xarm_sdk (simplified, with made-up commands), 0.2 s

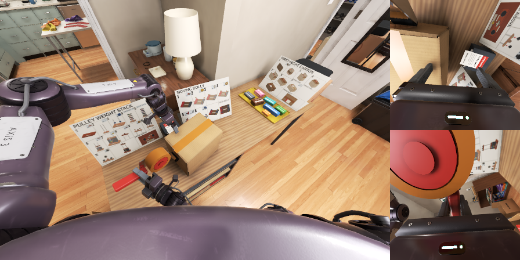R 302 251 255, 54 84 8, -23 24 -95, 22. L 578 145 230, 9 -13 -99, 72 69 -3, 110. Base. Head 0 54. Camera 126 2 812, 59 0 -81, 0 -100 0
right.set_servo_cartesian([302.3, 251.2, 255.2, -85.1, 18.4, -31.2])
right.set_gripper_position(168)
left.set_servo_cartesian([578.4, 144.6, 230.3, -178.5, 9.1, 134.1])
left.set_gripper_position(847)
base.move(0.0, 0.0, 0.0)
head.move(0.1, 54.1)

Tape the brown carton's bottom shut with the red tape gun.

right.set_servo_cartesian([312.5, 241.1, 279.8, -83.2, 25.5, -30.5])
right.set_gripper_position(1)
left.set_servo_cartesian([577.8, 145.1, 224.3, -179.8, 8.8, 133.9])
left.set_gripper_position(844)
head.move(-0.1, 54.1)
